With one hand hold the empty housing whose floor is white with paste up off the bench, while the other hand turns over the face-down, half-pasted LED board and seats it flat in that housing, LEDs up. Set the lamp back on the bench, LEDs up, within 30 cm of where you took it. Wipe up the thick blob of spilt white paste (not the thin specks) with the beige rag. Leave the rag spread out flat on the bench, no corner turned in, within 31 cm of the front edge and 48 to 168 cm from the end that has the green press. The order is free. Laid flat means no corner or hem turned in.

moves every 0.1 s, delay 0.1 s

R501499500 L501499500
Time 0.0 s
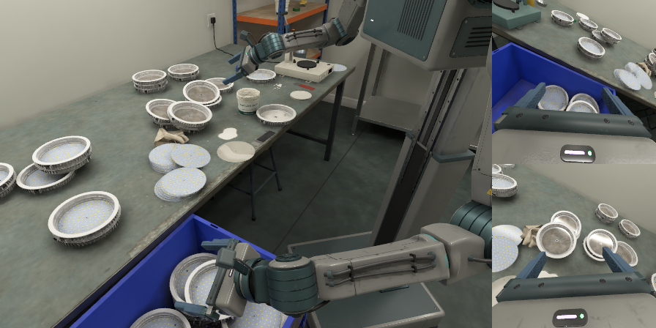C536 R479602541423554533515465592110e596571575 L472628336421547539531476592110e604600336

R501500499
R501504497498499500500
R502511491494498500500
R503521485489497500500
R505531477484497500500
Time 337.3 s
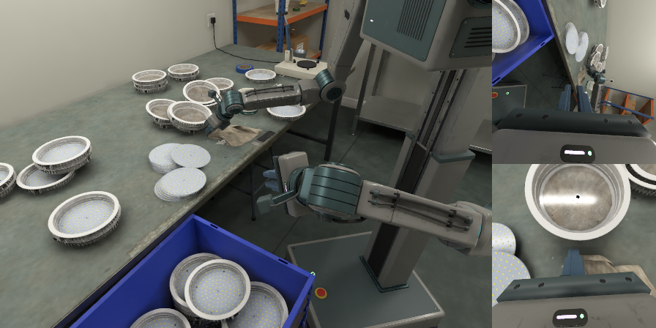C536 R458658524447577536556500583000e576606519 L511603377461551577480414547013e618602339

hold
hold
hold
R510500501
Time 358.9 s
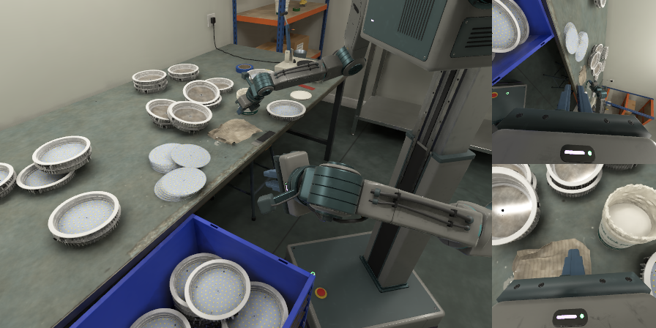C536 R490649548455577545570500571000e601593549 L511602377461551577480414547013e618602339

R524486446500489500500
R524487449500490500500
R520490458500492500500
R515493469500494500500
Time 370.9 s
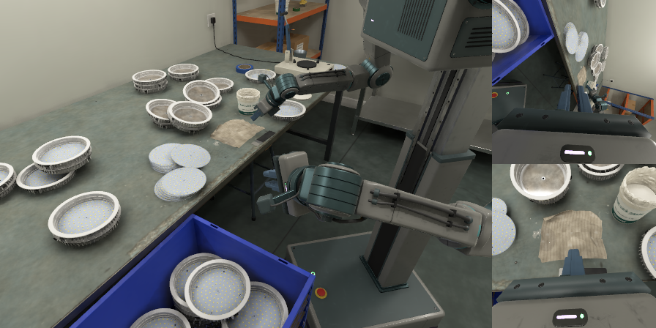C536 R504643523447577536556500583000e620598530 L511603377461551577480414547013e618602339

R486508524499504500500
R480512534499506499500
R474515543499507499500
R471517547499508499500
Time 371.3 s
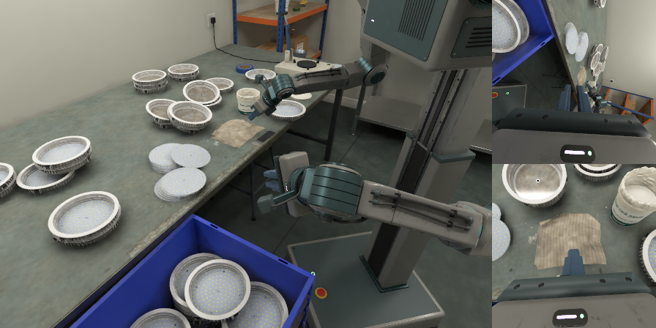C536 R501645528449577537559500581000e615597536 L511603377461551577480414547013e618602339

R471518549499508499500
R472518547499508499500
R476518541499507499500
R481518532499506499500
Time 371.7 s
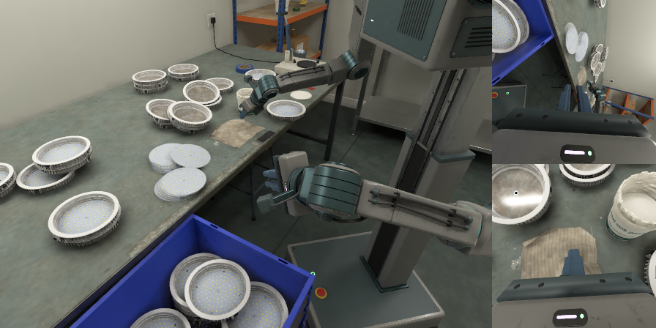C536 R491651543453578541566500575000e603595546 L511603378461551577480414547013e618602339

R488520521
R494521511
R498520504
R500517500
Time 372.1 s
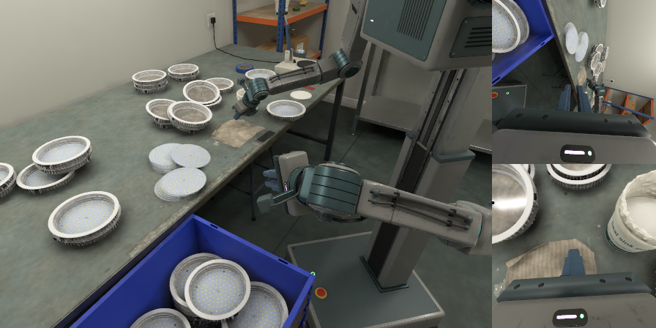C536 R486658552456579543570500572000e596595547 L511603378461551577480414547013e618602339

R501512497
R501507494
R501503490
R501502485
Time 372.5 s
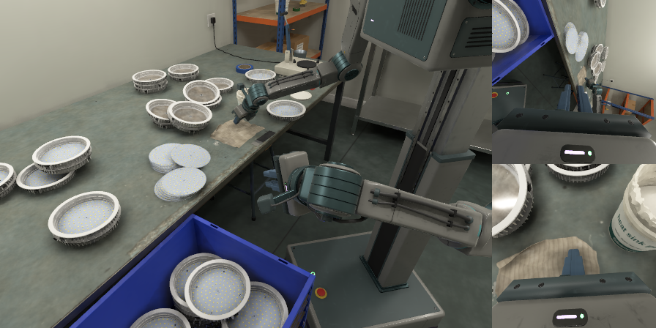C536 R485662552456579543570500572000e596596544 L511602378461551577480414547013e618602339

R501502482
R501502481
R501502480
R501502480
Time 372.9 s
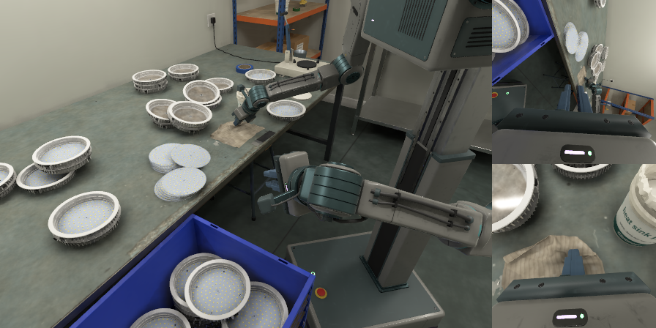C536 R485662547456579543570500572000e596598540 L511603377461551577480414547013e618602339

R502502480
R502502480
R502500483
R501497486
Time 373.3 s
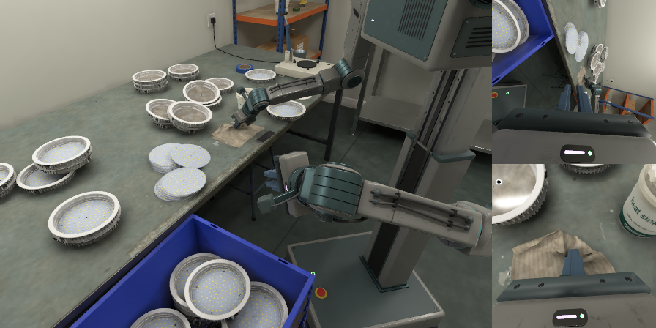C536 R486662541456578543569500572000e597601535 L511603377461551577480414547013e618602339

R501490491
R501482494
R501475492500499500500
R501473486500498501500
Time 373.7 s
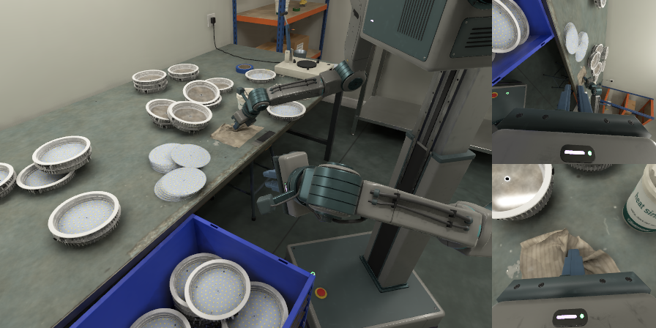C536 R486660538456579543570500572000e597602533 L510603377461551577480414547013e618602339

R501478473501495501500
R501485464501493501500
R501492468501494501500
hold
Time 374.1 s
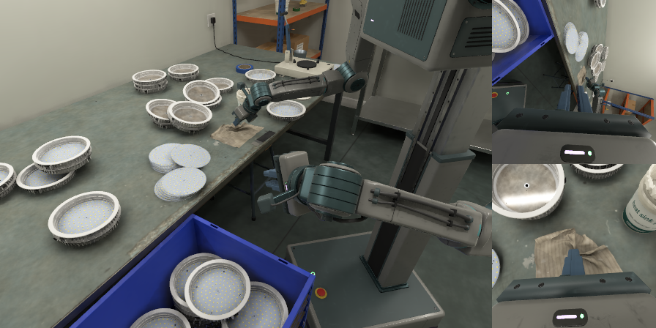C536 R486654531454578541566500575000e599603529 L511602378461551577480414547013e618602339

hold
hold
hold
hold
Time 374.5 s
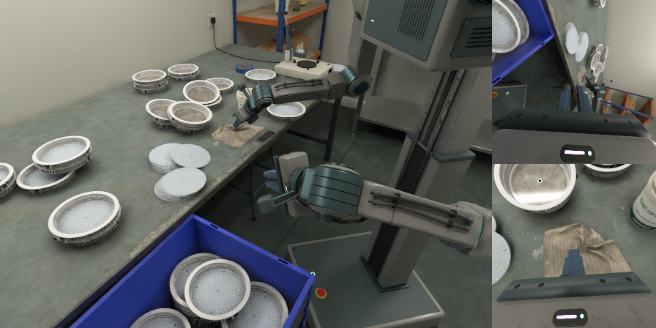C536 R486653526452578540564500577000e601604525 L511603377461551577480414547013e618602339

R501499481500496500500
R502500464501493501500
R502503456501492501500
R502507461501493502500
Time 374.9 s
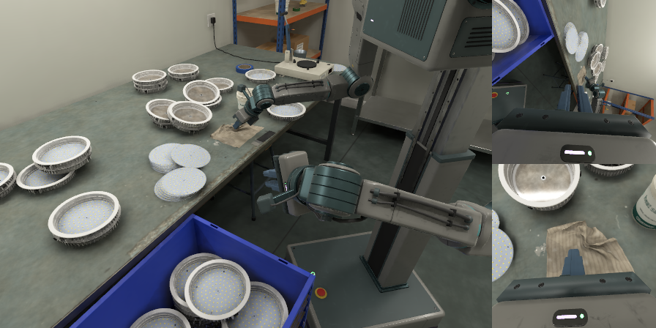C536 R486653522451578539562500579000e602605521 L511603378461551577480414547013e618602339

R501513474501495501500
R501518486
R501521495
R501521499
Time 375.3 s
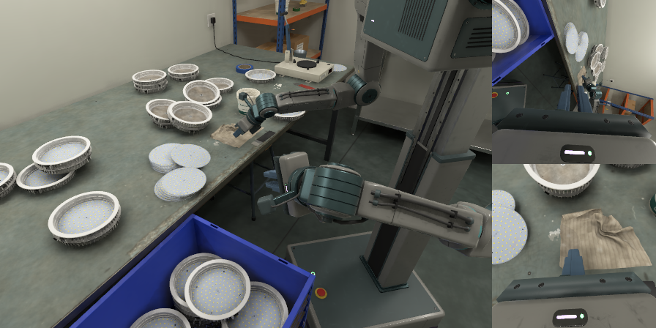C536 R487657511447577536556499583000e604607510 L511603377461551577480414547013e618602339

R501516502
R501511504
R500505507
R500502510
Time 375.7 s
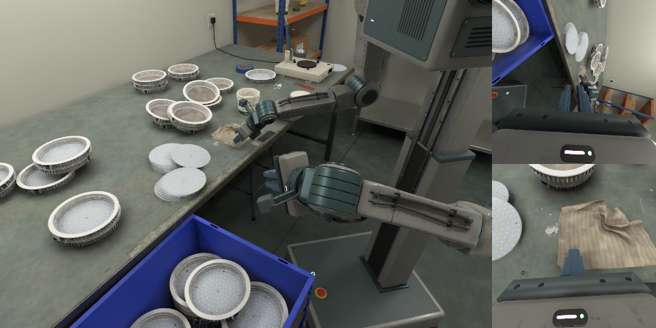C536 R487662512447577536556500583000e604607510 L511603377461551577480414547013e618602339

R500502514
R500502516
R501502517
R501501516
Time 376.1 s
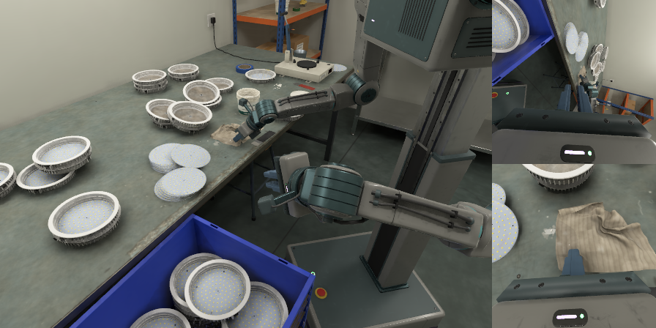C536 R486662514447576536556500583000e603606513 L511603377461551577480414547013e618602339

R501497513
R501490509
R503481506
R507472502
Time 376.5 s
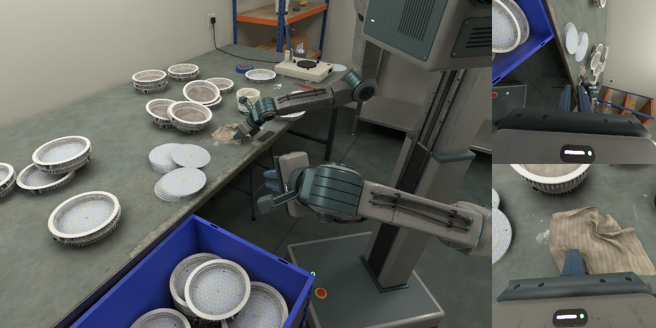C536 R486661519447577536556500583000e603606518 L511603377461551577480414547013e618602339

R517467500
R527465500
R536465500
R541468500
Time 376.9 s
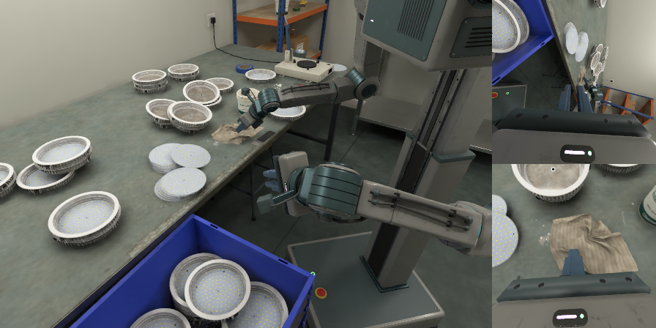C536 R490653519447577536556500583000e607604521 L511603377461551577480414547013e618602339

R536474499
R528481499
R517488500
R508494500
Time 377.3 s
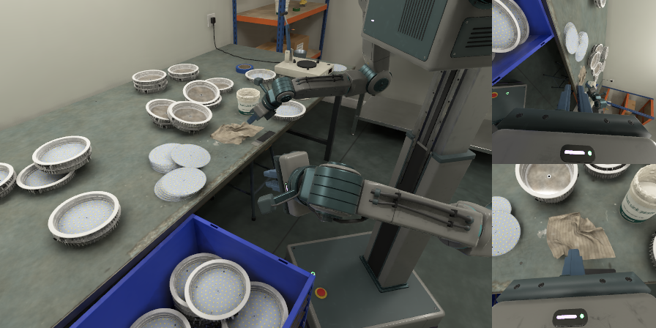C536 R502644519447577536556500583000e618601524 L511602377461551577480414547013e618602339

hold
hold
hold
hold
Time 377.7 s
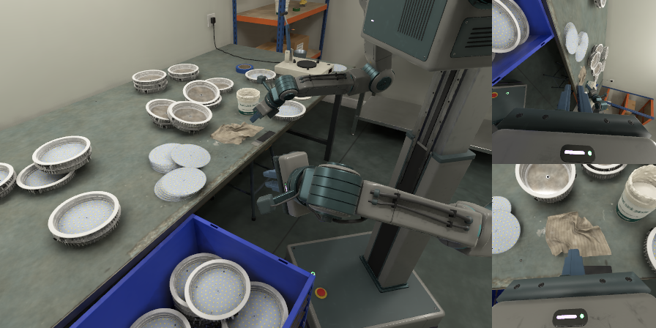C536 R503643519447577536556500583000e620600524 L511603377461551577480414547013e618602339

R498501505499503500500
R494503511499506500500
R488506522499512499500
R483509531498517498500
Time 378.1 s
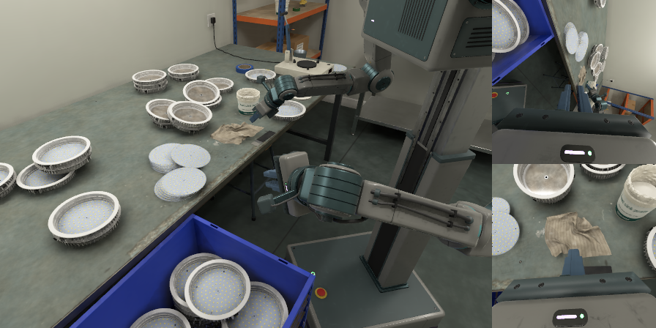C536 R503643520448577537558500581000e618600525 L511603377461551577480414547013e618602339

R478512538497522498500
R476513542497525498500
R475514543497526498500
R475514543497526498500
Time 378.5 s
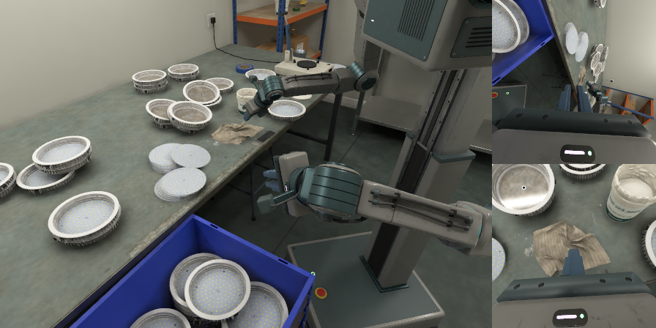C536 R496647531458579545574501567000e606601531 L511603377461551577480414547013e618602339

R477514540498524498500
R479515536498522498500
R485517527498516498500
R490519518499511499500
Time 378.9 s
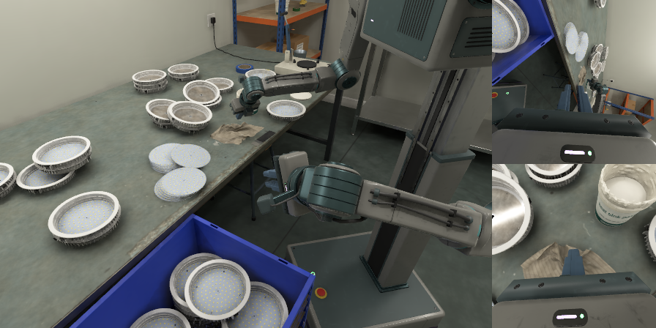C536 R488652543474581552589500545000e591601535 L511603378461551577480414547013e618602339

R496521510
R499521504
R500518500
R501514498
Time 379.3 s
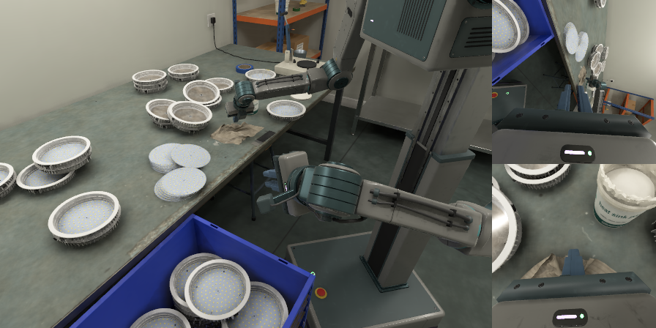C536 R485659548480582554593500536000e585601534 L511603378461551577480414547013e618602339

R501508495
R501504493
R500500490
R500500487
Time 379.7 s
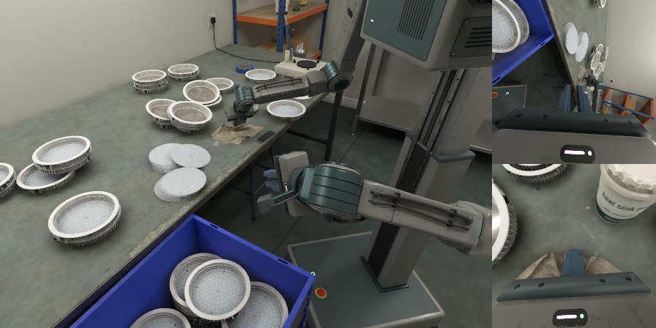C536 R485662547479582554593500536000e585602532 L511603377461551577480414547013e618602339

R500500486
R500500486
R500500486
R500499487
